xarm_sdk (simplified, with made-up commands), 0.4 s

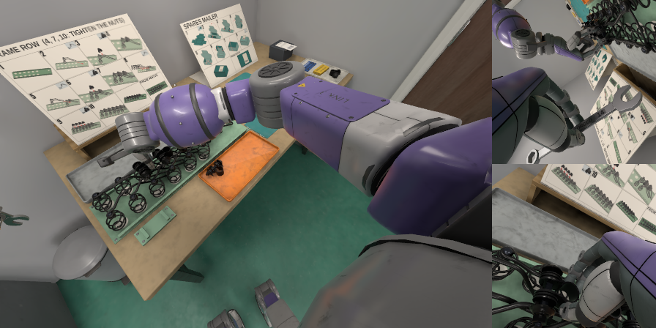R 572 66 107, 1 6 -100, 99 15 1, 21, tips 15 26 124, 24 65 125, 6 60 125, -10 43 55. L 494 343 240, 100 0 0, 0 100 1, 7, tips 14 -37 125, 22 -59 126, 4 -60 126, -10 -41 66. Base. Head -30 55. Camera 134 -36 560, 50 -29 -82, -50 -87 0
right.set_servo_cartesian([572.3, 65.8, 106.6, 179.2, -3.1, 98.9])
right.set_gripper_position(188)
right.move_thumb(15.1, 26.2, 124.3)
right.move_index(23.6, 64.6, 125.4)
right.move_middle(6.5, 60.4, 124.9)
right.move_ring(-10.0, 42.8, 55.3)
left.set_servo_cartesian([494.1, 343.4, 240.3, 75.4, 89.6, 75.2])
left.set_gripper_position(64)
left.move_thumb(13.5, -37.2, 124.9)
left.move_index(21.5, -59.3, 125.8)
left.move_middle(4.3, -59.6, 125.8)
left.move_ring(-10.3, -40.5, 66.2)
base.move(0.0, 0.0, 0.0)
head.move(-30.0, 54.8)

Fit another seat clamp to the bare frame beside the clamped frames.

right.set_servo_cartesian([572.0, 65.7, 104.8, 179.3, -3.1, 98.9])
right.set_gripper_position(238)
right.move_thumb(14.8, 22.7, 124.5)
right.move_index(23.6, 67.2, 125.4)
right.move_middle(6.4, 62.8, 124.9)
right.move_ring(-10.0, 42.4, 55.5)
left.set_servo_cartesian([494.3, 343.4, 240.5, 74.8, 89.6, 74.6])
left.set_gripper_position(0)
left.move_thumb(15.3, -54.5, 119.1)
left.move_index(20.9, -50.5, 122.8)
left.move_middle(3.9, -52.0, 122.5)
left.move_ring(-10.3, -40.8, 65.4)
base.move(0.1, -0.2, 0.0)
